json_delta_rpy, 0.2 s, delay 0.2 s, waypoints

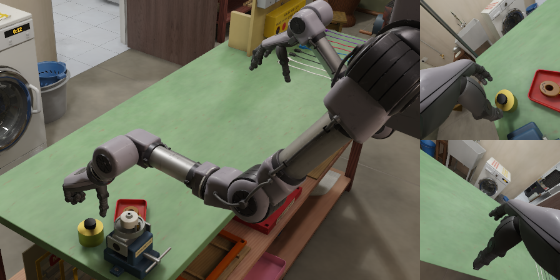R 531 -276 287, 0 0 -100, 100 0 0, 96, tips 15 -12 123, 26 105 124, 5 106 125, -16 106 122, -40 102 103. L 620 340 113, 0 -1 -100, -100 -9 0, 69, tips 15 -5 124, 24 -89 125, 5 -89 125, -11 -40 66, -27 -38 59. Base. Camera -201 990 987, 50 -67 -55, -78 -62 6

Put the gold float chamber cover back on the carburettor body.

{"right": {"position": {"x": -0.7, "y": -0.1, "z": -0.2}}, "left": {"position": {"x": 5.3, "y": 0.5, "z": -28.0}, "rotation": {"roll": 0.4, "pitch": 0.0, "yaw": 12.1}, "grip": 0.71, "thumb": {"thumb_x": 0.0, "thumb_y": -0.4, "thumb_z": 0.0}, "index": {"index_x": 0.2, "index_y": -0.2, "index_z": 0.0}, "middle": {"middle_x": 0.0, "middle_y": -0.2, "middle_z": 0.0}, "ring": {"ring_x": -0.1, "ring_y": 0.0, "ring_z": 0.1}, "little": {"little_x": -0.2, "little_y": 0.7, "little_z": -0.6}}, "base": {"forward": 0.0, "left": 0.1, "turn_left": 0.0}}
